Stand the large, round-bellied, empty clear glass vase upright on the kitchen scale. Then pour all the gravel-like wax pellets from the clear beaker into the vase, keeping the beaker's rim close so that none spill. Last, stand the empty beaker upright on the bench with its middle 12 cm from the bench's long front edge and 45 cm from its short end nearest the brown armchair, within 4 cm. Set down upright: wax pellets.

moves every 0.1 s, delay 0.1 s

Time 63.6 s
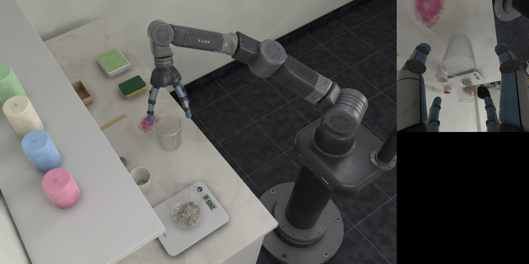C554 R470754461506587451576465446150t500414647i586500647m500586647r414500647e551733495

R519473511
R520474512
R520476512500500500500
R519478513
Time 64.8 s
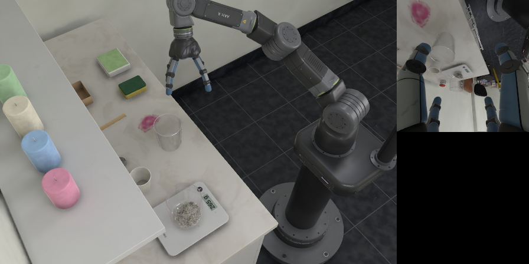C554 R485736471505587452576465446150t500414647i586500647m500586647r414500647e562725505

hold
hold
hold
hold
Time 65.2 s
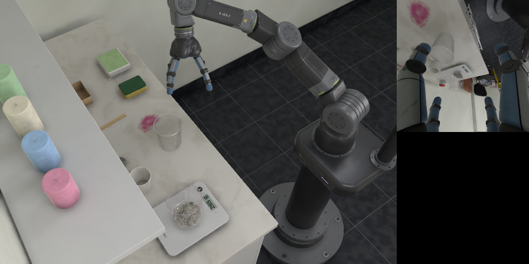C554 R485736471505587451576465446150t500414647i586500647m500586647r414500647e562725506

hold
hold
hold
hold
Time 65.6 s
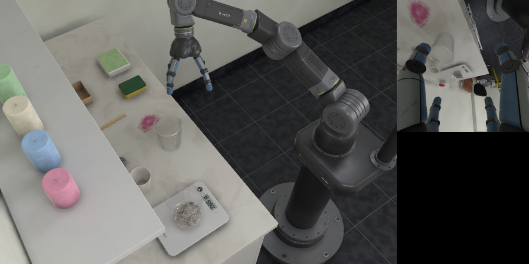C554 R485736471505587451576465446150t500414647i586500647m500586647r414500647e562725505

hold
hold
hold
hold
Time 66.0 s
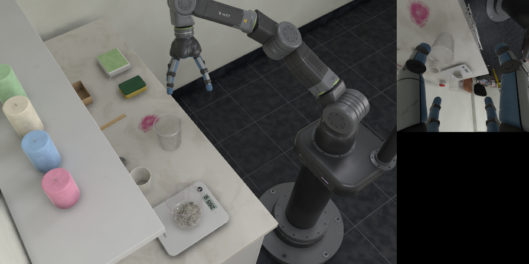C554 R485736471505587451576465446150t500414647i586500647m500586647r414500647e562725505

done
